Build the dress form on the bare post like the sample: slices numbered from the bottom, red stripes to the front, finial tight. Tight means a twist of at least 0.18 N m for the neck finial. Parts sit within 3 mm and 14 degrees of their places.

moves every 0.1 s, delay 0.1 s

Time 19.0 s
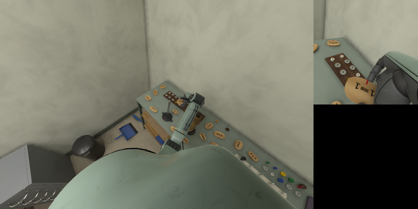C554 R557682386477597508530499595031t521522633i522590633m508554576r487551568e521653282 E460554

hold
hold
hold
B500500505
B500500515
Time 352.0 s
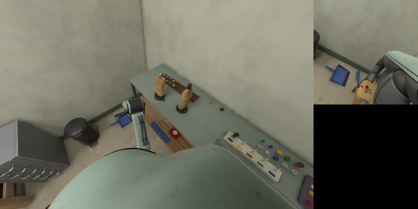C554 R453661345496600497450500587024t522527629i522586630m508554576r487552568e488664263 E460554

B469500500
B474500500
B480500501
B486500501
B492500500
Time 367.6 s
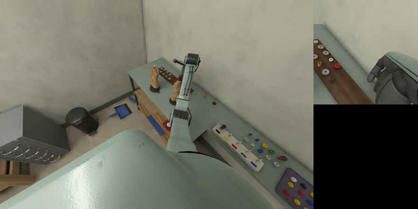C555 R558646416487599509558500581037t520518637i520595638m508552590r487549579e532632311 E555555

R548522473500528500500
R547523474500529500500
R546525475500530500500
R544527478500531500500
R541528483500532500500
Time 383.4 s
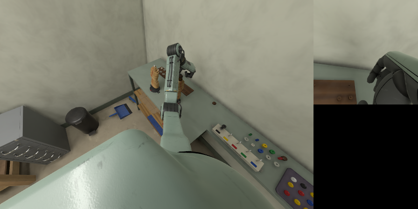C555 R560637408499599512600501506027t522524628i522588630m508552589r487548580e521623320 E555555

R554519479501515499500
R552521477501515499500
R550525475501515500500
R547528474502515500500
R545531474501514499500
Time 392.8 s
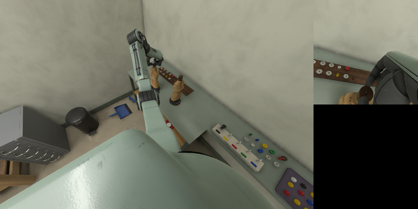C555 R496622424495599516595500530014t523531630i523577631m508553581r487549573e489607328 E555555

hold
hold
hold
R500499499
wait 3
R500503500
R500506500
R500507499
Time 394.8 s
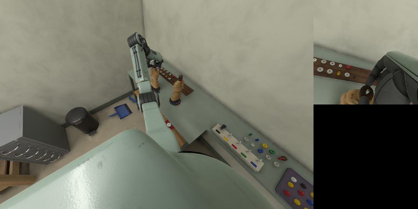C555 R496625424495598517595500531014t523532629i523578631m508553581r487549573e489608327 E555555

R501492500i500502500
R501484500t500496500i499503500
R500481499t499493501i499508500m500500503r500500502
R500484499t499494500i499508499m500499505r500499504
R500491500t499497499m500499506r500499505
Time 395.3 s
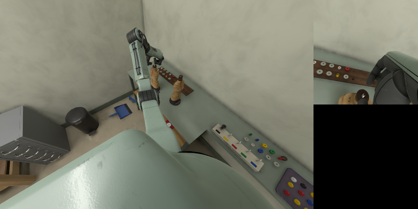C555 R496618424495598517595500531026t522524630i522586631m508553584r487549575e489605329 E555555

Rt500500499i500502500m500500505r500499504
R500500500
hold
Rm500500501r500500501
Rt500498504i500504506m499500505
Rt500489515i501516516m499502524
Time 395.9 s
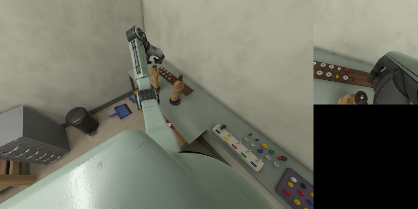C555 R496617424495598517595500531028t522524630i522589632m508552590r487548579e489604329 E555555

Rt499476519i504528518m498526549
Rt501468513i507528511m500564552
Rt498475504i507518502m501561532
Ri505507499m502544509
Rt497496499m501519500
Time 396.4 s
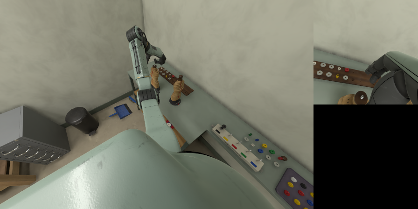C555 R496617424495598517595500531113t521488648i530623650m507617650r487548580e489604329 E555555

hold
hold
hold
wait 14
R510496497500501500500t500506501i500499500m500498500
R522492494t500510501i500495500m500494500
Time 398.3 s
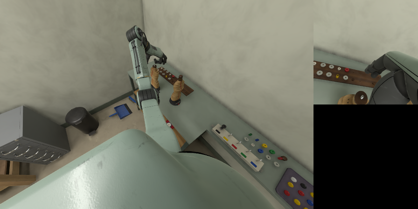C555 R496617424495599516595500531115t519487648i531624650m508625650r487548580e490605329 E555555

R537489490500502501500t500512501i500493500m500491500
R549488486500503501500t500511500i500493499m500490500
R555492484500504500500t500510500m500490500
R556497484500504499500t500510500i500494499m501490500
R557503483499506500500t500511500i500492500m501489500
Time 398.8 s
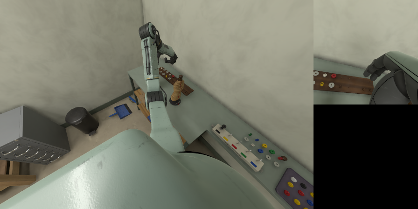C555 R520612417495598517597500526087t520505649i530612650m508611650r487548580e503611328 E555555

R557508483499507500500t500511500i500490500m500489500
R556514482500508500500t500510500i500490500m500489500
R555517480500509499500t500510500i500490500m500489500
R554520478499509499500t500508500i500490500m500489500
R552521476499509500500t500501500i500489500m500495500
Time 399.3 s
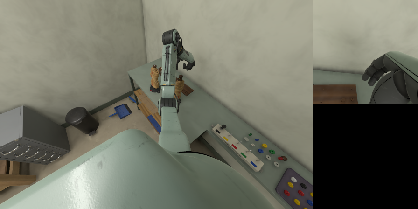C555 R551619407498598518599500511054t520521649i530596650m508594650r487548580e519619323 E555555

R550522474500509500500t500502500i500495500m500495500
R549521471500509499500t500502500i500495500
R547520467500509499500t500499500i500499500m500499500
R546518465500509500500t500504499i500496499m500498499r500500499
R544517462499508500500t500501500i500499500m500499500r500501500
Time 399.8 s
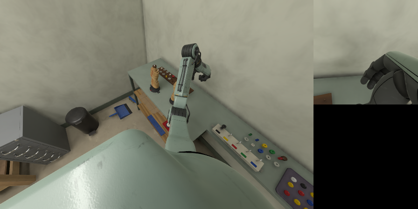C555 R579630392500598518600501495045t520523649i530587650m508587650r487548580e532630313 E555555

R543516460499507499500t500502500i500499500
R542515459500507499500t500505500i500498500m500498500r500500498
R541514458500507500500t500501500i500501500m500501500r500499500
R540513456499507500500t500499500m500501500
R539512455499507500500
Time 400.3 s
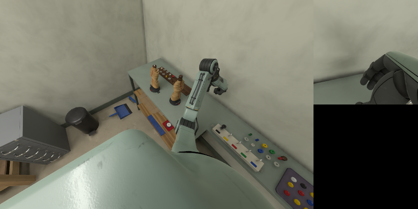C555 R602639369503598517598501481039t520528649i530586650m508586650r487548579e543639300 E555555

R538512455500506500500
R538511454500506499500
R538511454499506499500
R538511454499506500500
R538511454500507500500
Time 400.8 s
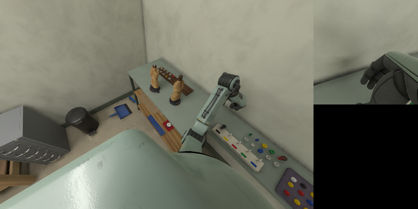C555 R624645344505598517595501470042t519526649i530587650m508587650r487548579e551645286 E555555

R538510454500507499500
R538511454499507499500
R539511455499507500500
R539512455500507500500
R539512456500507499500
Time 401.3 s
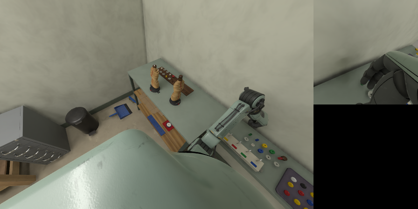C555 R646651319506599516591501458042t519526649i530587650m508587650r487548579e560647274 E555555

R539513457500507499500
R540513457500508499500
R541514458499508499500
R542515459499508499500
R542516460500509499500
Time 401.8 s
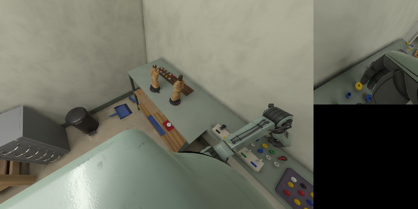C555 R668659295508599514584501446042t520526649i530587650m508587650r487548579e569644265 E555555

R542516461500509499500
R541515463500508499500
R538514467500508499500
R528511476500507499500
R518507485499504499500
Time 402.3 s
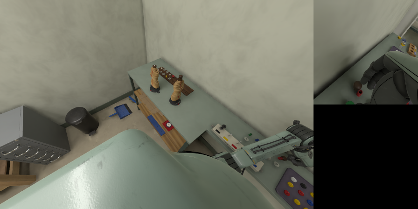C555 R690668275510599514574502433042t520526649i530587650m508587650r487548579e581636259 E555555

R509503494499502499500
hold
hold
hold
hold
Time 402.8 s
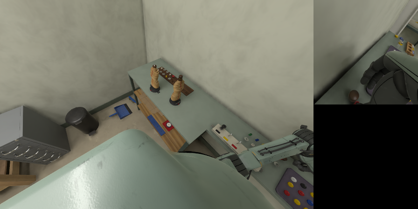C555 R693669273511599513573501431042t520526649i530587650m508587650r487548579e582635259 E555555

hold
hold
R500500501
hold
R500500501
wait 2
R504504502
R508510503
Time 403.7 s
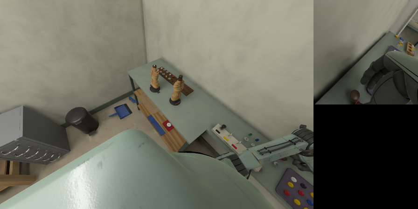C555 R694670273511599513573500431042t520526649i530587650m508587650r487548579e583634259 E555555

R508517503
R506521501500500499500
R503518501
R500513500
R500506500
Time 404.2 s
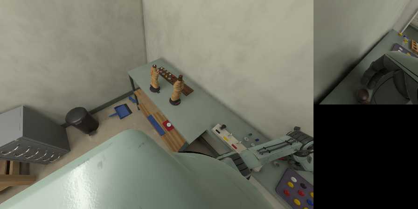C555 R697679274512599513573500431042t520526649i530587650m508587650r487548579e583634260 E555555

R500502500
hold
hold
R500499500501503499500t500502500i500498500m500499500
R500500500501506499500t500505500i500495500m500495500
R500500501501506499500t500508500i500492500m500492500
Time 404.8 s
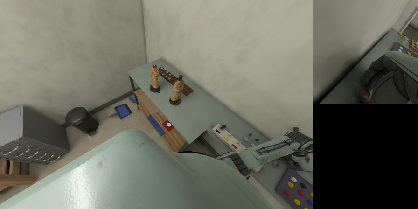C555 R697679274513598513571500429040t520527649i530586650m508586650r487548579e583633260 E555555

R501500501501504499500t500510500i500490500m500490500
Rt500511500i500489500m500489500
R500499500500501500500t500510500i500489500m500489500
Rt500497500i500495500m500501500
Rt500505498i500499499m500498498
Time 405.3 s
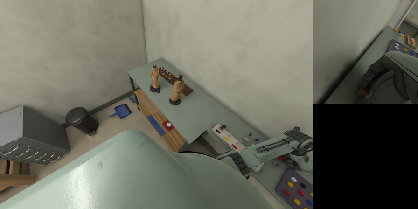C555 R697679274515598513566500425019t520535650i531572651m509575651r487548579e584633261 E555555

R500501500t501514496i499497498m499495497r500501497
R500499500t502517495i499496498m499493497r500500496
R500490500t501514496i499495498
R498480501500499500500i499494498m500492497r500500497
R488474509500494500500r500500497
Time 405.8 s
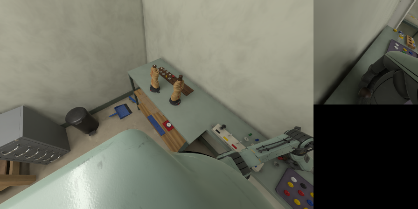C555 R697676275515598513567500425017t520538648i531573650m508576650r487548575e584633261 E555555

R478472519500488500500r500500497
R469474527500483500500t501515496i499493498m500491497r500501497
R462477532500479500500t501518495i499492497m500490496r500501497
R458479536500477501500t501519494i499491497m499489496r500501497
R457478538500476501500r500501497
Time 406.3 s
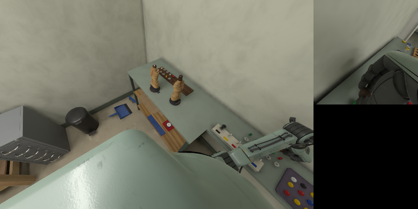C555 R682662287511598517585499447017t520537648i531572650m508576650r487549570e572643262 E555555

R456479539500475501500
R455480539501475501500r500502499
R454481540501475501500
R454481540500475501500
R455482541500475501500
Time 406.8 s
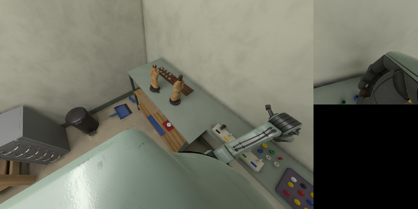C555 R657651308503598520600499490016t520538648i531572649m507575650r487551568e563648265 E555555

R455482541500475501500
R455482541500475502500
R455482541501475502500
R455482541501475501500
R454482542500475501500
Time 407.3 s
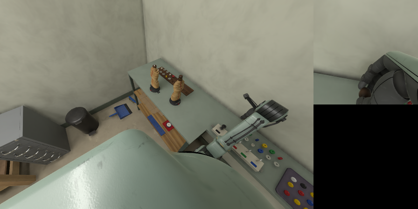C555 R632641330494598518593499536016t520538648i531572649m507575650r487552568e560648272 E555555

R454482543500476501500
R454483543501476501500
R455482542501476501500
R455482541500476501500
R455482542500476501500
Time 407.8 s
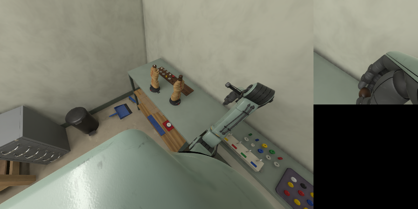C555 R606631352486598513568500573016t520538648i531572649m507575650r487552568e558643284 E555555

R455481542500476501500
R455480542501476501500
R454480542501476501500
R454480542501477501500
R453480542501477501500
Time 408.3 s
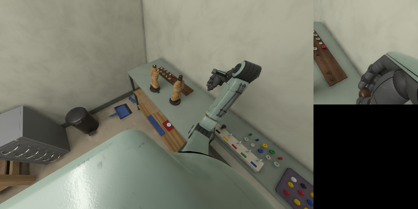C555 R581621374482598506530500595016t520538648i531572649m507575650r487552568e556632300 E555555

R453481541500477501500
R452482540500477501500
R450483539501477501500
R450485538501477501500
R448487537501477500500
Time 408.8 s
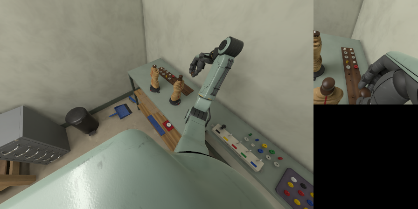C555 R555611395480598496487501599016t520538648i531572649m507575650r487552568e549617317 E555555

R447489536501477500500
R444492534501477501500
R443496532501478501500
R444500529501479501500
R445502526501480501500
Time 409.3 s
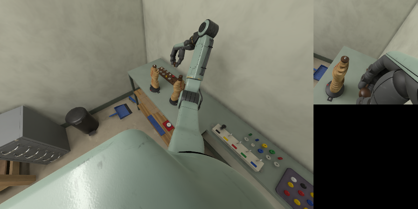C555 R526608413484598488446501584016t520538648i531572649m507575650r487552568e536600330 E555555

R448504522501482500500
R452506519501483500500t502518494i498491497m500488495r499500499
R456507516501485501500
R465506512501489501500
R477505508501493500500
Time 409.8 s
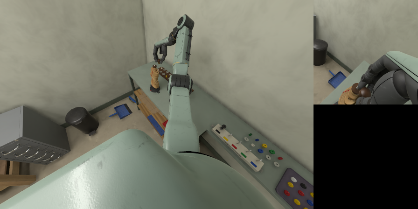C555 R500610423488598484422501563016t520538648i531571649m508575650r486552567e523584337 E555555

R489502504501497500500
hold
R500500500t502516496i498493498m500490496
Rt502513497i498495499m500491497
R499500500
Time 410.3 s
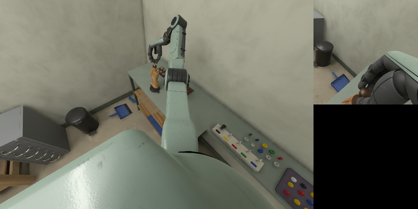C555 R495611424488598484420500559017t520537648i531572650m508575650r486551567e522582338 E555555

hold
R499501499i499494498
R500503498
R501504499
R501504500
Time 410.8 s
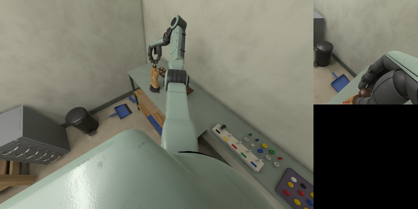C555 R495612424488598484420500560017t520537649i531572650m508575650r486551567e521583337 E555555

R500504499
R500505499
R500506500
R500506500
hold
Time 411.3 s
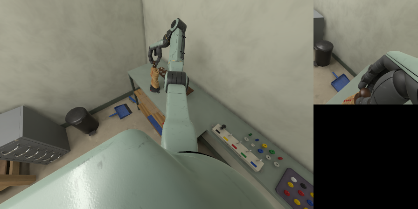C555 R495615424488598484420500560017t520537649i531572650m508575650r486551567e522585337 E555555

R500501500
Rt501515496m500492496
Rt501516495m500491496
Rt501519494i498493497
R500501500500505500500t501520494i498492497m500490496
R500501500500513500500
R500500500500518500500
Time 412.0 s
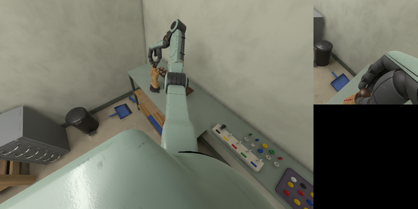C555 R495616424487598485423500564017t520537649i530571649m509575650r486551567e521591336 E555555

R500500500500520501500
R500501500500521500500
R499501499501524498500
R498501499502528496500
R497501499502530494500
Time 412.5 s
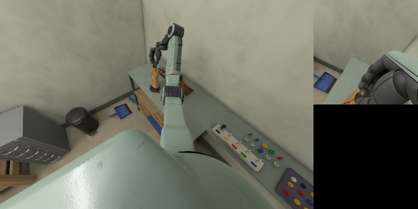C555 R495616424484598493456500590017t520537649i530571649m509575650r486551567e516608330 E555555

R497501500501532493500
R496501501500535493500
R496501501499536493500
R495501502499537492500
R495501503498538492500
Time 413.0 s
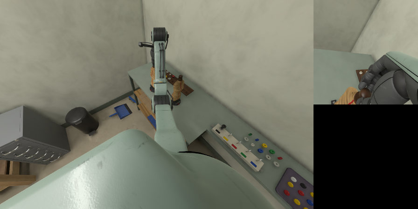C555 R494616424494600501519501598017t518537649i530570649m509575650r486551567e501613327 E555555

R497501503498540495500t504520494i499495498m499489495
R498501503499541498500
R499501503500538499500
R499501503500535499500
R499501503499530499500t506520494i499495499
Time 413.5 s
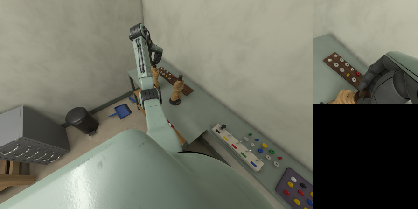C555 R494616425499600501580500560016t517537649i530570649m508575650r486551567e489600331 E555555

R499501503499523499500
R499501502500516500500
R499501502500513500500
R499501503500513500500
R500501503500514500500
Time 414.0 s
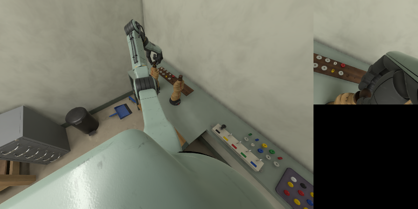C555 R495616425500600500596500527016t518537648i530570649m508576650r486551567e486586335 E555555

R500501503499514500500
R500501502499510500500t507520494m499487494
hold
R500501502500501500500
hold
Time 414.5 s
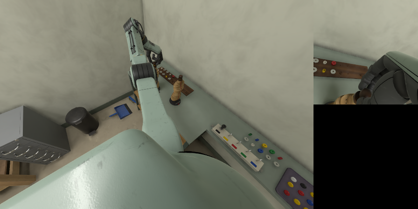C555 R495616425500600500599500510016t519537649i530570649m507575650r486551567e486574336 E555555

hold
R501499499t503510497i500497499m500494497
R501498497500498500500t499500500i500499500m500499500
R501498497500492500500t499500500i500501500m500501500
R501499497500486500500t499500500
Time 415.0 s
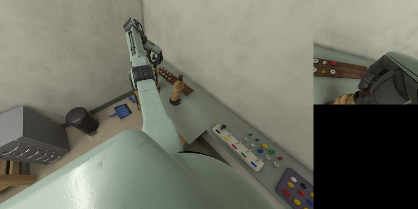C555 R495615424500600500599500513018t520536649i530571650m507576650r486551567e486582335 E555555

R501499498500484500500t499500500i499501500m500502500
R501500499500483500500t499500499
R500500499499483500500t499497499i499503499m500503500
R500500499500481500500i500503499
R500500499500474500500t499498500m500501500
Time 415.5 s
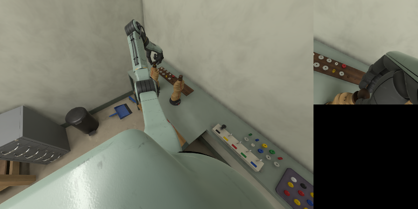C555 R495615424500600500590500543024t519533648i529575649m507579650r486551567e489597331 E555555

R500500499500467500500t499500500i501502500r500499502
R500500500500463500500t500501500i501502501r500499506
R500501500500460500500i501502501m501500500
R500500500500457501500r501499507
R500500500500455501500i500501500r501499506
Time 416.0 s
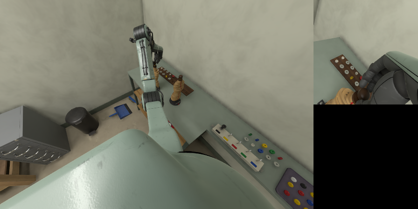C555 R495615424501600500543500590027t519533648i531578650m508579650r486550573e498611327 E555555

R501500500500455501500r500499505
R501500500500455501500r500499503
R500499501500455501500r500499502
R500499500500457501500
R501500500499459501500
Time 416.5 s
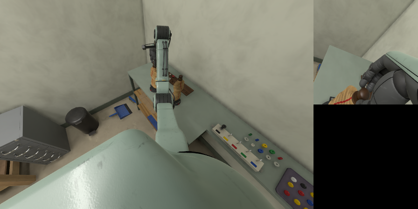C555 R495615424501600501460500592027t519533648i531579650m508579650r487548579e512608330 E555555

R502500500499461501500
R501499500499468502500
R500499500500475502500
R500499499500478501500
R500500499500479500500
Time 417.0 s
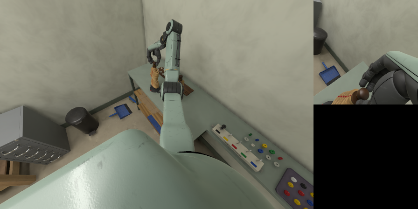C555 R495615424500600501414500552027t519533648i531579650m508579650r487548580e519593335 E555555

R500500500500482500500
R500500500500490500500
R500499500
hold
hold
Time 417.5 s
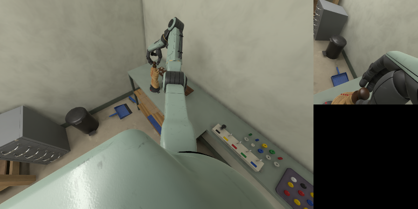C555 R495615424500600500405500532027t519533648i531579650m508579650r487548580e520584337 E555555

hold
R499500500
R500500499
hold
hold
Rm500499500
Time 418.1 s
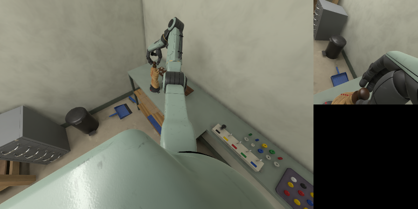C555 R495615424500600501405500533027t519533648i531579650m508579650r487548580e520585337 E555555

Rt500503500i500496500m500495500
Rt500504500m500495500
R501500500t500504500i500496500m500495500
Rt500499500i500495500m500494500
R501500500500502500500t501500500i500499500m500499499
R500500500499510500500t501507498i499497499m500496498r500500499
